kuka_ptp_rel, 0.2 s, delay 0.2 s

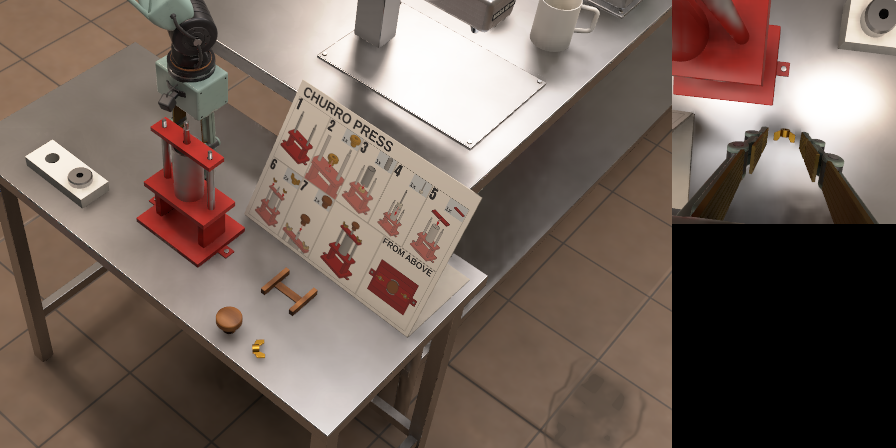R joints 30 57 87 0 36 -28, 797 -434 26, 0 0 -100, 4 100 0, 59. Torso joints 155. Camera -234 -1518 1514, 55 38 -75, 64 -77 8

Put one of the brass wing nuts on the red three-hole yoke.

PTP_REL {A1 0.00, A2 -0.06, A3 0.07, A4 0.00, A5 -0.04, A6 0.00}
GRIP(19.4)
